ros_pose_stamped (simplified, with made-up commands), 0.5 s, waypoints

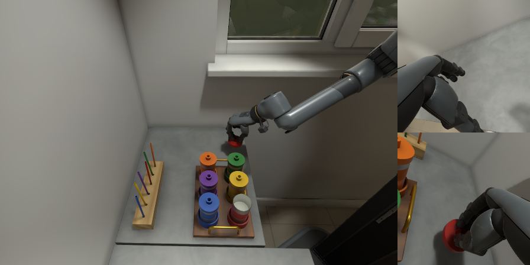R 248 -519 104, 1 -2 -100, 50 -86 2, 9, tips 17 31 123, 24 56 124, 6 58 125, -13 40 60. L 429 84 303, 0 0 -100, -100 0 0, 96, tips 17 13 122, 29 -106 123, 6 -107 125, -18 -107 121. Base. Camera 661 -81 686, -35 -64 -69, -87 49 -1
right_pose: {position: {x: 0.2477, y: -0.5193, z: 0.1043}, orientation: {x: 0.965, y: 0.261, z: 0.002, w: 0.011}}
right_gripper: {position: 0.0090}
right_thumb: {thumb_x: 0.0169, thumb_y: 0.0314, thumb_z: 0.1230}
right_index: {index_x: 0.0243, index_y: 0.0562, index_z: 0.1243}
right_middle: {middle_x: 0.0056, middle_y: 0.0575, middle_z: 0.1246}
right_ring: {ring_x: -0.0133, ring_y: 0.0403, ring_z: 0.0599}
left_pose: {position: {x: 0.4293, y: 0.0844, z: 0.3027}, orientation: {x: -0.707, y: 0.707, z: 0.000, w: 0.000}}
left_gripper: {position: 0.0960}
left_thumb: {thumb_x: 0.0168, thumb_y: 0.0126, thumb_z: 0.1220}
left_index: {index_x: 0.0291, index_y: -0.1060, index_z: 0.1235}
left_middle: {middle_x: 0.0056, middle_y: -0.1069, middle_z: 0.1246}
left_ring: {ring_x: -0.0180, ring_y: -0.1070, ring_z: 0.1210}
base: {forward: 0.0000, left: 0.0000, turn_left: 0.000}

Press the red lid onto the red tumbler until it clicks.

right_pose: {position: {x: 0.3010, y: -0.4430, z: 0.1889}, orientation: {x: 0.939, y: 0.343, z: 0.003, w: 0.007}}
right_gripper: {position: 0.0000}
right_thumb: {thumb_x: 0.0178, thumb_y: 0.0428, thumb_z: 0.1199}
right_index: {index_x: 0.0243, index_y: 0.0518, index_z: 0.1227}
right_middle: {middle_x: 0.0056, middle_y: 0.0512, middle_z: 0.1220}
right_ring: {ring_x: -0.0133, ring_y: 0.0417, ring_z: 0.0568}
left_pose: {position: {x: 0.4294, y: 0.0843, z: 0.3028}, orientation: {x: -0.707, y: 0.707, z: 0.000, w: 0.000}}
base: {forward: 0.0001, left: 0.0000, turn_left: 0.000}
